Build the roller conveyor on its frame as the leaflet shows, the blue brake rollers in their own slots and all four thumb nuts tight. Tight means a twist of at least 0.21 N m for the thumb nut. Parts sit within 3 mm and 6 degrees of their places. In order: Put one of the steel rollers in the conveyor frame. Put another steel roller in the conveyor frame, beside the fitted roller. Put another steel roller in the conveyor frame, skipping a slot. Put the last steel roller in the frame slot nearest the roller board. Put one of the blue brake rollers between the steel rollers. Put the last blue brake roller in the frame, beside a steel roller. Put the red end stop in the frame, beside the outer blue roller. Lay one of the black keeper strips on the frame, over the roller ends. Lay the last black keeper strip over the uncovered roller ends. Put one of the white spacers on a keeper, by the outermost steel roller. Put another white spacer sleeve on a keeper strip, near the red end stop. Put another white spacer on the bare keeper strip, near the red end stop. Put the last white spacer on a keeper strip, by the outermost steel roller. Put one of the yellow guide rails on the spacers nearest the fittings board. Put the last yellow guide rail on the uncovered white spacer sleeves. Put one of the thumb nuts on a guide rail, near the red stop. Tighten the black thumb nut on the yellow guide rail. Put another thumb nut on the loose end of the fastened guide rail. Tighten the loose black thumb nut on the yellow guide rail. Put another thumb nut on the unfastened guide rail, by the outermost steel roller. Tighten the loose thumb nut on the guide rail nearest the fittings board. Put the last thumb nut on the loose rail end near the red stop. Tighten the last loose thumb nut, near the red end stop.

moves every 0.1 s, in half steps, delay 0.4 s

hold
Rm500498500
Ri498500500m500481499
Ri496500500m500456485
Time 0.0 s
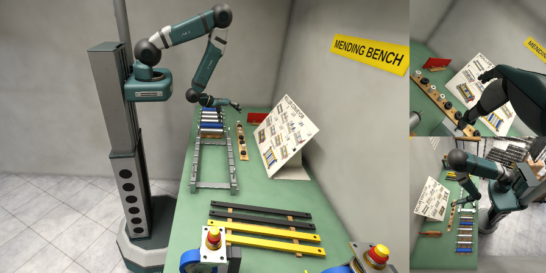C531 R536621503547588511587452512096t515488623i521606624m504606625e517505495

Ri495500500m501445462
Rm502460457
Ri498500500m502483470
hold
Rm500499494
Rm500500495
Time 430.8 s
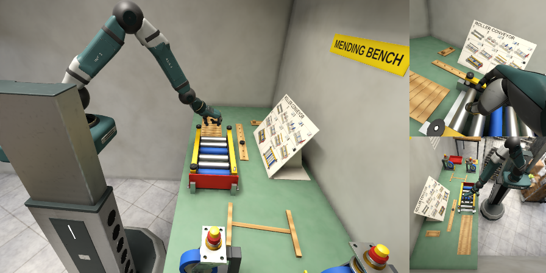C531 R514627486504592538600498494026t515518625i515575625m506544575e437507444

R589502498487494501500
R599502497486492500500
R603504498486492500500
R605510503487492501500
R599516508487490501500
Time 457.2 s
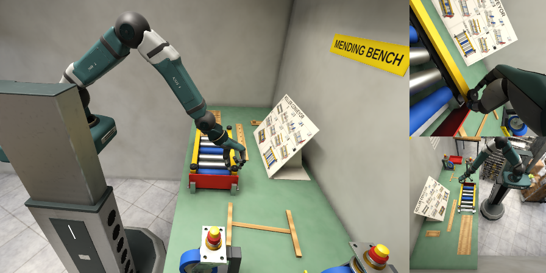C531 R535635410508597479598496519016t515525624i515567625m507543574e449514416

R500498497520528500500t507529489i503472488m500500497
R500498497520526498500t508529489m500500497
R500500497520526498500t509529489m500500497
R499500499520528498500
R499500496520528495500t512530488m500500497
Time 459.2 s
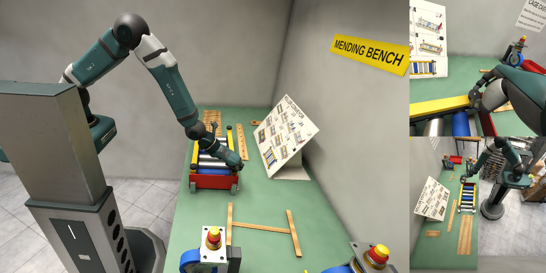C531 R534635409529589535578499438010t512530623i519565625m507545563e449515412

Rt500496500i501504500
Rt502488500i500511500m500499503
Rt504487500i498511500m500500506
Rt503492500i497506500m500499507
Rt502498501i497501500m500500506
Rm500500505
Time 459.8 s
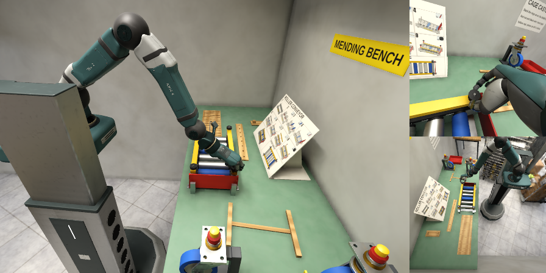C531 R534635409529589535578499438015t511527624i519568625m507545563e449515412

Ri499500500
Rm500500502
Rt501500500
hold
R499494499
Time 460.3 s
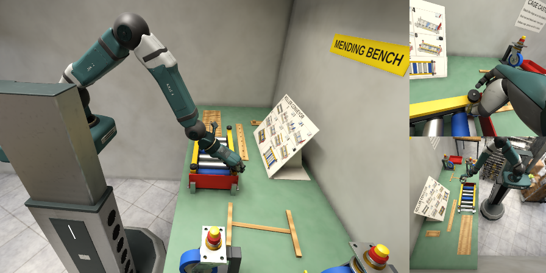C531 R534635409529589535578499437030t514516624i516577625m507544572e449515412

R494484494
R489468488500502500500t500488500i500512500
R482452481500504500500
R472440485
R461434493
R449430504
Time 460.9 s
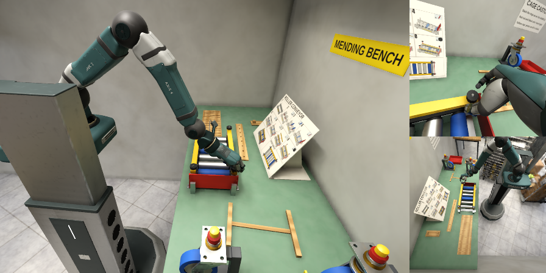C531 R533633408529589535578499437030t515516625i515578625m507544574e448514412

R440428513
R440432516501500501500
R446440516
R459452515
R471466511
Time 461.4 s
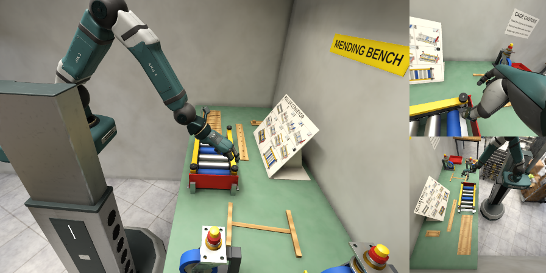C531 R524617406530589534576498436047t515504625i515589625m507544574e435502413

R484480507
hold
hold
hold
hold
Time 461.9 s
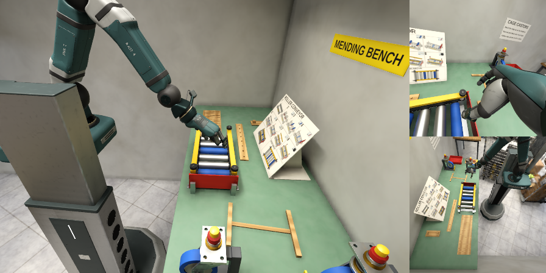C531 R512604409530589535576499436047t515504625i515589625m507544574e418491416

hold
hold
hold
hold
hold
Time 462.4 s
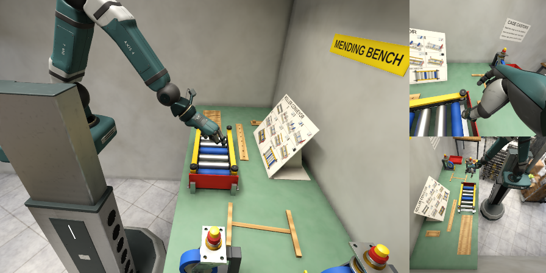C531 R512603409530589535577499436047t515504625i515589625m507544574e417491416

hold
hold
hold
hold
hold
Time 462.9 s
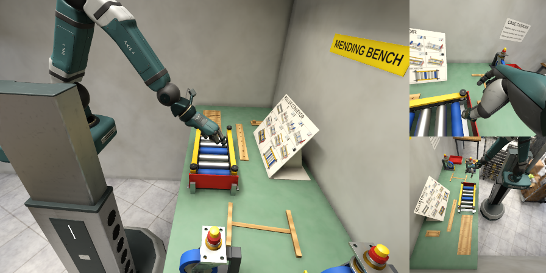C531 R512603409530589535577499436047t515504625i515589625m507544574e417491416

done
